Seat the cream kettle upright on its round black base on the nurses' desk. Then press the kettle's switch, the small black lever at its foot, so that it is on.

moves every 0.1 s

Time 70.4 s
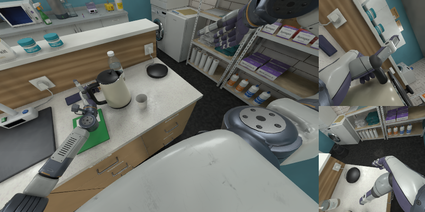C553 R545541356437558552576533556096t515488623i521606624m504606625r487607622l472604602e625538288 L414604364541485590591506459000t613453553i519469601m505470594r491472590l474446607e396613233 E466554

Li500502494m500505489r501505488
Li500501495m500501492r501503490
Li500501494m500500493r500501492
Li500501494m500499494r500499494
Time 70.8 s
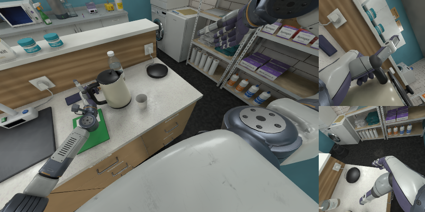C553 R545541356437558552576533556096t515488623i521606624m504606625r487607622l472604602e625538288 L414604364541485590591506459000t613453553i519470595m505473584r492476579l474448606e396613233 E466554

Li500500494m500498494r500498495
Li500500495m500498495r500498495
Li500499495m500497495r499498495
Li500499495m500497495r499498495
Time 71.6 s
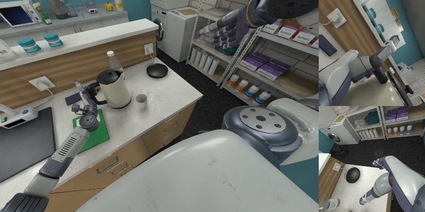C554 R545541356437558552576533556096t515488623i521606624m504606625r487607622l472604602e625538288 L414604364541485590591506460000t613453553i519469580m505466571r491470566l474448606e396613233 E466554

Li500498495m501497495r500497496
Li500498495m501497495r500497496
Li500498495m501497495r500497496
Li500498496m500497495r499497496
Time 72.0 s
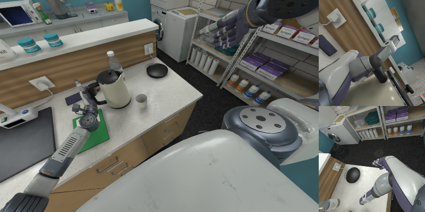C554 R545541356437558552576533556096t515488623i521606624m504606625r487607622l472604602e625538288 L414604364541485590591506460000t613453553i519466573m506465569r491468564l474448606e396613233 E466554

Li500497496m500497494r499497496
L498497500
L498493500
L499488500i501497496m499496496r500496496l498502499
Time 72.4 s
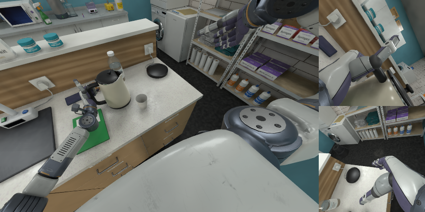C554 R545541356437558552576533556096t515488623i521606624m504606625r487607622l472604602e625538287 L414603363541486590591507460000t613453553i519465571m506464568r490467563l474448606e396613232 E466554

L500482499
L500476499
L501472499m501498494r501497495l498501500
L502469499501500497500m501498492r501497494l498501500
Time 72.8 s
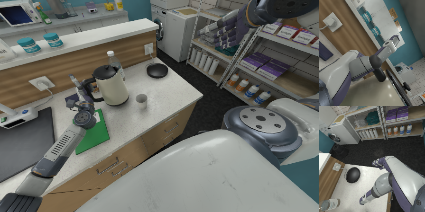C554 R545541356437558552576533556096t515488623i521606624m504606625r487607622l472604602e626538287 L414596363541486590591508460000t613453553i519463572m505463569r491466563l471450606e393610233 E466554

L502470500501500496500i501499495m502499491l498501500
L501474500
L501479499
L501487498500500497500
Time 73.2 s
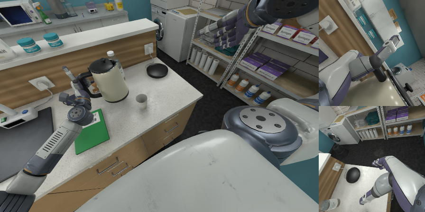C554 R545541356437558552576533556096t515488623i521606624m504606625r487607622l472604602e625538287 L414587364541485590591507460000t613453553i520464570m506464568r491467562l470451606e390606234 E466554

hold
hold
L500497499501500496500
L501496499
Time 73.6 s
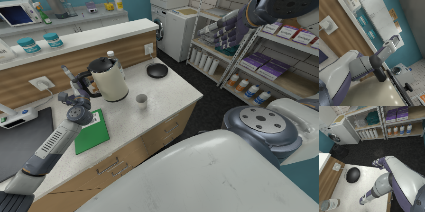C554 R545541356437558552576533556096t515488623i521606624m504606625r487607622l472604602e626538287 L414587363541485590591506460000t613453553i520464570m506464567r491467562l470451606e390606234 E466554

hold
B500496500
B500484500
B500468500
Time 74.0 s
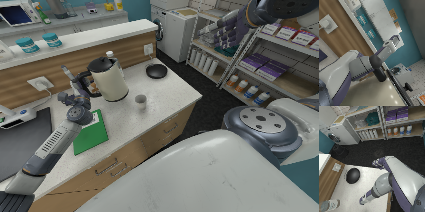C553 R545540356438559552577532556096t515488623i521606624m504606625r487607622l472604602e626538287 L414587364541484590591505460000t613453553i520464570m506464567r491467562l470451606e391606235 E466554

B500454500
B500448500
B500449500
B500457501
